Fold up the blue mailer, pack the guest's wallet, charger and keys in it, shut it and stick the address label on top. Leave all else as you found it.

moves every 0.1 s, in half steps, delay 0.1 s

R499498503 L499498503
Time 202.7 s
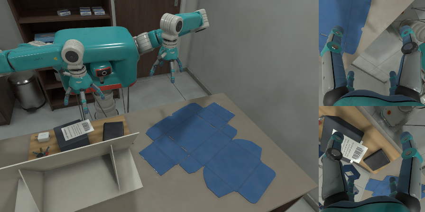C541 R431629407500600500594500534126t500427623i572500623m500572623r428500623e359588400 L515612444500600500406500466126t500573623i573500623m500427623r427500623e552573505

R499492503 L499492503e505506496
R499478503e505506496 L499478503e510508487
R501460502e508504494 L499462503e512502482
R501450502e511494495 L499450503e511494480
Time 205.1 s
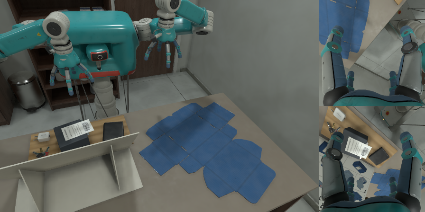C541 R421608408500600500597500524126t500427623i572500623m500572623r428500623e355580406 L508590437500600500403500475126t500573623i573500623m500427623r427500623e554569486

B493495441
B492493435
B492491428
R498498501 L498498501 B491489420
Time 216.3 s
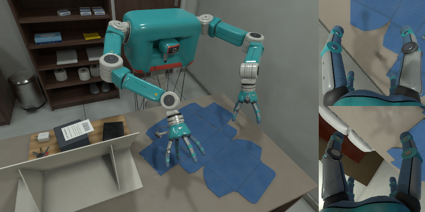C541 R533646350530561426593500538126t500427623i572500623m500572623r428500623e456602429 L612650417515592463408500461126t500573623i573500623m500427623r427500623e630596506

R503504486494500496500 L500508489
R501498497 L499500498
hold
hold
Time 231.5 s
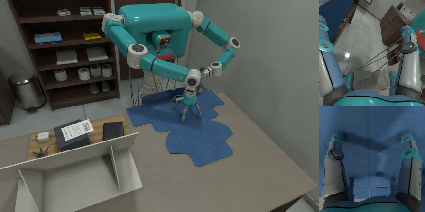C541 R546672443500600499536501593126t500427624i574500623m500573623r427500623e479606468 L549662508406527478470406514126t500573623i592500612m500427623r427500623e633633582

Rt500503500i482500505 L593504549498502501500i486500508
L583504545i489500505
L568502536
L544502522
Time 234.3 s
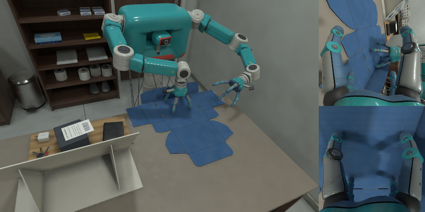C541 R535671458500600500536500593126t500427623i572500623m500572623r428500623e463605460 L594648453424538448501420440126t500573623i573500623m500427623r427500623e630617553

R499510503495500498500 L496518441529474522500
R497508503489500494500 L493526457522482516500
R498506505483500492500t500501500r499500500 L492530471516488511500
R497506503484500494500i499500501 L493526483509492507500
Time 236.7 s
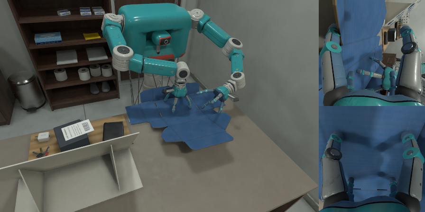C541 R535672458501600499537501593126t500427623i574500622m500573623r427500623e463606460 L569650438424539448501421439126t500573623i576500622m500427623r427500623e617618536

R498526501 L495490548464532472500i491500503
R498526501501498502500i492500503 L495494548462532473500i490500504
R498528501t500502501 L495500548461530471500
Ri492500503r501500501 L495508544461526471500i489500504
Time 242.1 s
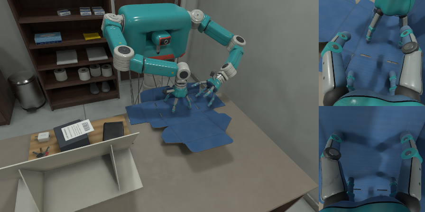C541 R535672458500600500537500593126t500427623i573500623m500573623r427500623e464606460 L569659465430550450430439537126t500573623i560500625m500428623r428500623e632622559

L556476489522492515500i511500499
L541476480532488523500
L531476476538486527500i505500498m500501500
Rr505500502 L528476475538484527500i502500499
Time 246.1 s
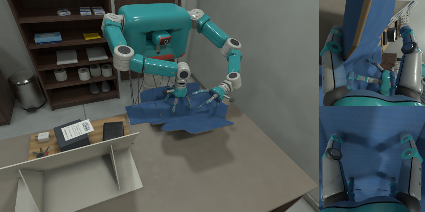C541 R535672458500600500537500593126t500427623i573500623m500573623r427500624e464606460 L563650435424539448500420440126t500573623i573500623m500428623r427500623e614617533

L502494540468532477500
L502496540468532477500
Rr505500501 L504498540466530478500
L504504540466528476500
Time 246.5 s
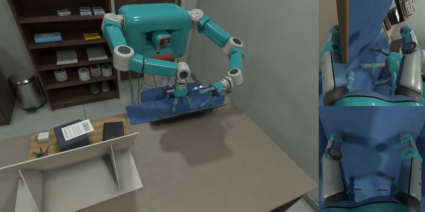C541 R535672458500600500537500593126t500427623i573500623m500573623r427500624e464606460 L563649444420541457474411464126t500573623i574500623m500428623r427500623e619617537

L503508538463524475500i498500501
L502512536463522475500i497500501
L502514536463522475500
L504516533463520475500i496500502
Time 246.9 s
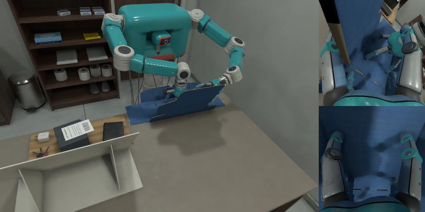C541 R535672458500600500537500593126t500427623i573500623m500573623r427500623e464606460 L564651453421545459452412495126t500573623i575500622m500428623r427500623e623619543

L504518529460520474500
L507520525460518474500i495500502
L506522524462516473500i493500502e516504528
Rr505500502 L506520519468514477500i493500503
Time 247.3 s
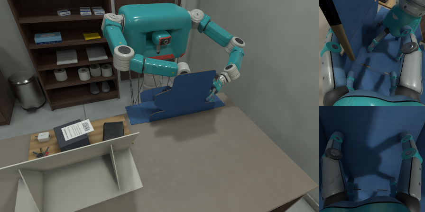C541 R535672458500600500537500593126t500427623i573500623m500573623r427500623e464606460 L565655459424549456437427526126t500573623i575500622m500428623r427500623e627621550

Ri488500503 L505514515475512482500i493500503
L501508508484508489500
L501504502i493500503
Rr505500503 Li493500503m500499500
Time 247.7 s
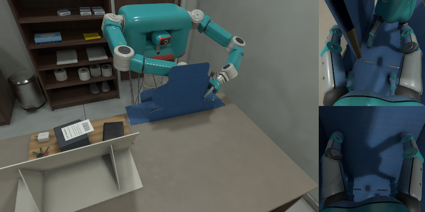C541 R535672458500600500536500593126t500427623i573500623m500573623r427500623e464606460 L566658462427550453432440542126t500573623i574500623m500428623r427500623e629622554

L502502499500500500500i493500503
Ri488500504 Li493500502
hold
L499500498i493500502m500499500
hold
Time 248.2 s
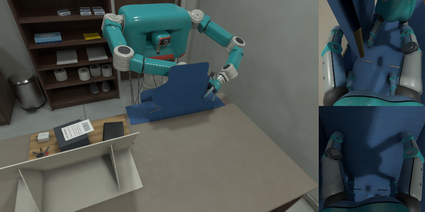C541 R535672458500600500536500593126t500427623i573500623m500573623r427500624e464606460 L566658462427550453432440542126t500573623i572500623m500428623r427500623e629622554

Rr505500501 L500504496i495500502m500498500
Ri488500505 L503514492503500501500
L503520492m500499500
L502522495503502501500i496500502
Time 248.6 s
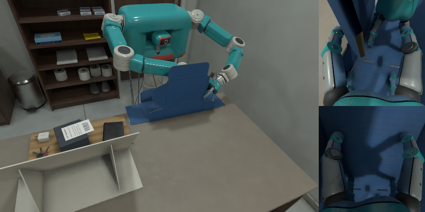C541 R535672458500600500537500593126t500427623i573500623m500573623r427500623e464606460 L566659461427550453432439541126t500573623i571500624m500427623r427500623e629623554

Ri489500504 L501522497
L499522498
Rt500505502 Li496500501m500497498
Lm500496498
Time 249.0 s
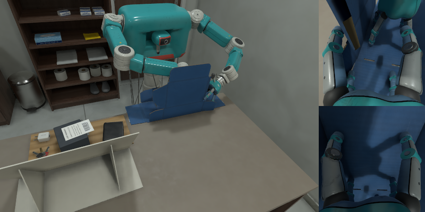C541 R535672458500600500537500593126t500427623i572500624m500573623r427500623e464606460 L567660461427550454432439541126t500573623i572500624m500429624r428500623e628623553

hold
L497524499
Ri489500503 L499526498i497500501m500495498
L499528498
Ri490500503
Lm500494497
Lr498500499
Li497500501
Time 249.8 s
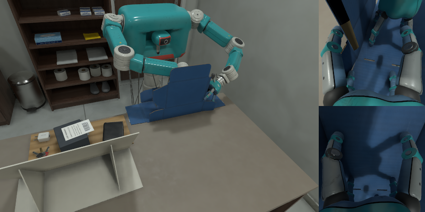C541 R535672458500600500536500593126t500427623i572500623m500573623r427500623e464606460 L567660461427551454432439540126t500573623i572500623m500429624r428500623e628623553

R494510501502502499500 Lm500493497
R489484496502504499500t500506502
R483446490500506500500t500505502r505500502e479462487 Lm500492497r498500500
R478410485499508498500t500500501i501500500m500501500r500500501
R469404483t500496499i507500498m500503499r497500499 Lm500491497
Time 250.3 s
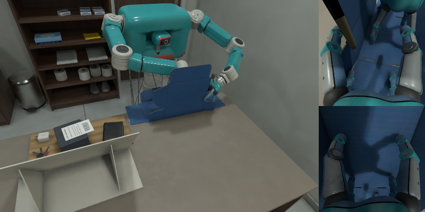C541 R533667458500600500539500592123t500432625i564500626m500569625r431500624e461603459 L567660460427551454432439540126t500573623i573500623m500430624r428500623e628623553

R454414479500502500500t500495498i508500497m500503498r496500498
R433444472i506500498m500502499 Lm500490496
R413476466r498500499 Lm500489495
R398498461 L498528501499502503500
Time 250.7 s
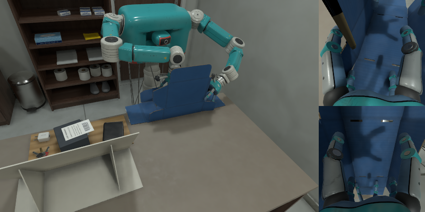C541 R523649453500600499541500591126t500428624i571500624m500571623r428500623e450593455 L567660460427551454432439540126t500573623i573500623m500430625r428500624e628623553

R396502460 Lm500488494r497500498
R398504461e404490504
R398504461 Lm500487494
R396504462 Li497500502m500487494
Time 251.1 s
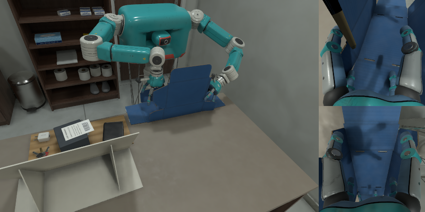C541 R501649445501600500541500591126t500427623i573500623m500572623r427500623e429592454 L567660460427551454432439540126t500573623i572500623m500430624r428500623e628623553

R398504461 Lr497500499
R409518461 Lm500486494r496500499
R428542464 Lm500486493
R453554457 Li497500501m500485492
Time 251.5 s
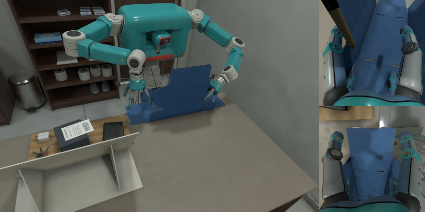C541 R479651438500600500541500591126t500427623i573500623m500572623r427500623e410591459 L567660460427551454432439540126t500573623i573500624m500430624r428500623e628623553

R477546442 Lr496500498
R510526437 Lm500484492
R536510441 Lm500484492
R553502462e563504479 L498528501
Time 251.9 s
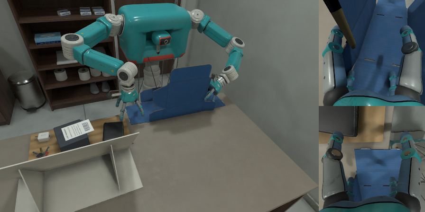C541 R473660427500600500541500591126t500427623i573500623m500572623r427500623e409596459 L567660460427551454432439540126t500573623i573500623m500430624r428500623e628623553

R561500491 Li497500501m500483492r495500498
R552498519
R533498540 Lm500482491
R512500558
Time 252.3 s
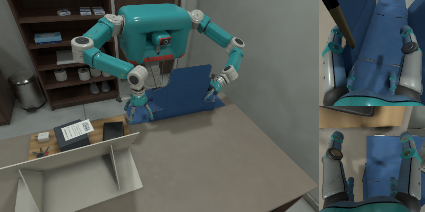C541 R485660424500600500541500591126t500427623i573500623m500572623r427500623e420597456 L567660460427550454432439540126t500573623i573500623m500430624r428500623e628623553

R499502568 Lm500481490
R505502567
R523502564 Li497500500m500481489
R545500548r501500501 Lm500480489
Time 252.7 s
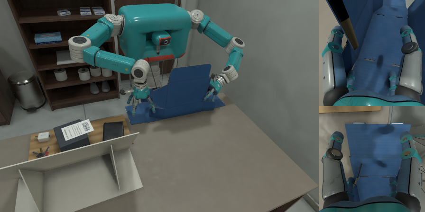C541 R486660438500600499542500591126t500427623i573500623m500572623r426500623e417597456 L567660460427551454432439540126t500573623i572500624m500430624r428500623e628623553

R564500533 Li498500500
R577500517 Lm500480489r494500498
R581500506 Lm500479488r494500497
R567500499r498500499 Li499500501
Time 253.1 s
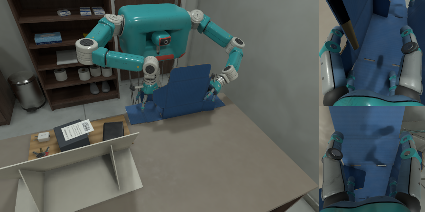C541 R498660446500600500542500591126t500427623i573500623m500572623r429500624e427599455 L567660460427551454432439541126t500573623i572500623m500429624r428500624e628623553

R547500497 Lm500479487
R515500495r497500498 Lm500478487r493500497
R487498495r496500498e485488500
R453498492e457486501 Lm500478488
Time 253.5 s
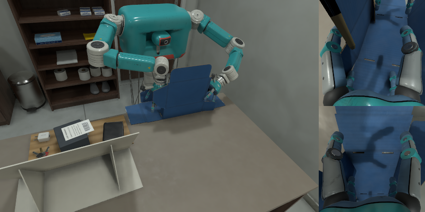C541 R508660447500600500541500591126t500427623i573500623m500572623r429500624e437600454 L567660460427551454432439540126t500573623i573500623m500429623r428500623e628623553

R426496490r497500499 Lm500477488
R436498493
R472498495r499500500 Lm500477487
R497500497r501500501
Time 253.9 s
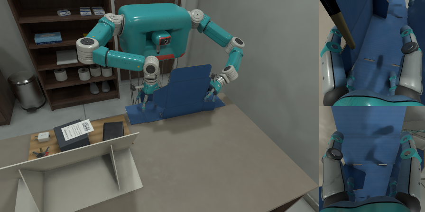C541 R496660446500600499541500591126t500427623i573500623m500572623r426500623e425597455 L567660460427551454432439541126t500573623i573500623m500429624r428500623e628623553

Lm500476485
Rr501500500 Li498500501m500475484
Lm500475483r492500497
R503500497 Lm500475483
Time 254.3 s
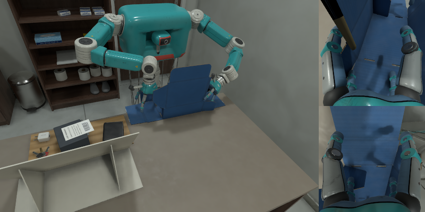C541 R495660445500600500541500591126t500427623i573500624m500572623r427500624e424597455 L567660460427551454432439541126t500573623i573500623m500430625r428500623e628623553

R504500494 Lm500475482
Lm500474481
Lm500475482
Rr498500499 Lm500477483
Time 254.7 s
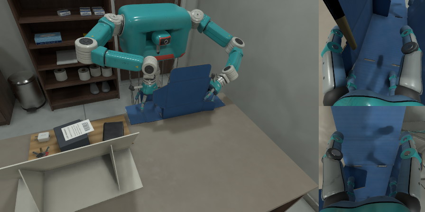C541 R496660445500600500541500591126t500427623i573500623m500572623r429500624e424597455 L567660460427551454432439541126t500573623i573500623m500430625r428500624e628623553

Lm500479484r491500496
R495500498500502500500r497500499 Lm500481485
R472500497500512500500 Lm500483486
R449500498500522500500r499500500
R442500501500530500500
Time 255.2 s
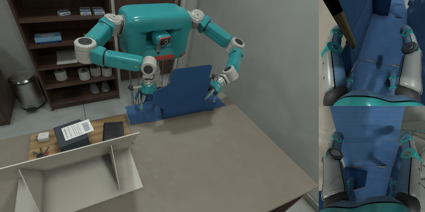C541 R493660445500600500545500589126t500427623i573500624m500572623r426500623e422597455 L567660460426550455433438540126t500573623i573500623m500428620r428500624e628623553

R446500501502536499500 Lm500485493r491500495
R450498500503538501500r501500500 Lm500485495
R451500502501538502500
R451500502500538500500 Li496500502m500485496
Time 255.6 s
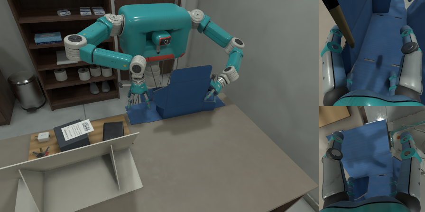C541 R481660445500600500565500576126t500427623i573500624m500572623r427500623e411596458 L567660460426550455433438540126t500573623i574500623m500427619r428500623e628623553

R450502500500538500500
R450500500501538502500 Lm500485495
R451502502501538502500 Li497500501m500485494
R450504506500534500500
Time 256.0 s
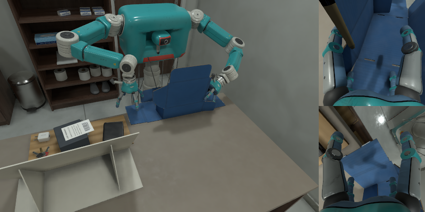C541 R470660446500600500584500554126t500427623i573500624m500572623r427500623e401594463 L567660460428551453432439540126t500573623i572500624m500427622r428500623e628623553

R452508514500528500500
R456514534502516499500 Li498500500
R467522554502506499500
R491524560
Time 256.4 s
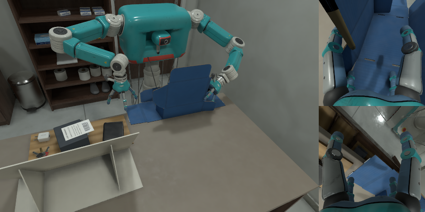C541 R460662450500600500593500536126t500427623i573500624m500572623r427500623e391592468 L567659460428551453431440540126t500573623i572500624m500428624r428500623e628623553

R517518556501500502500
R543510538e535516476 Li499500501
R555502516e549514468 Lm500484491
R553492486
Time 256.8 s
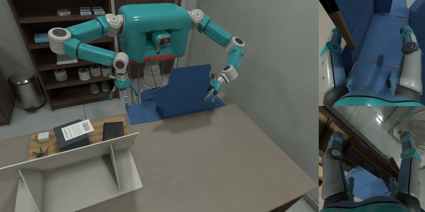C541 R462666462500600500594500535126t500427623i573500624m500572623r427500623e392594468 L567659460428551453431440540126t500573623i572500623m500428624r428500623e628622553

R548486460
R545482443 Li499500500m500484490r490500496
R547484443
R556488458m500501499
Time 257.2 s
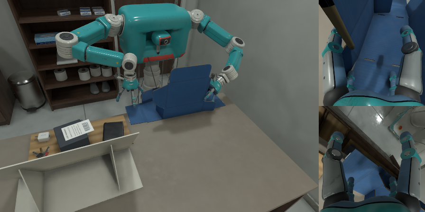C541 R472663456500600500594500535126t500427623i573500624m500572624r427500623e402596462 L567659460428551453431439540126t500573623i572500623m500428624r428500623e628623553

R565494483m500502499
R569498509
R571502528m500505498
R566506541m500506498 Lr490500494
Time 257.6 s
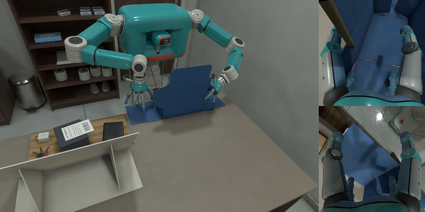C541 R485662452500600500594500535126t500427623i573500624m500569624r427500623e414598457 L567660460427551454432439540126t500573623i573500623m500427622r427500624e628623553

R558508544
R542506532m500506498 Lm500484492
R522504515m500504498
R494498496
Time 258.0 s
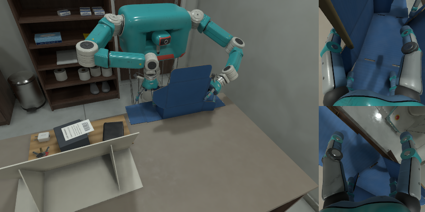C541 R497663461500600500594500535126t500427623i573500624m500574623r427500623e425601455 L567660460427551453432439540126t500573623i573500623m500427622r427500623e628623553

R468492477
R440486456m500500499
R422482446m500499500e420470517 Lm500484493
R426482449m500498501
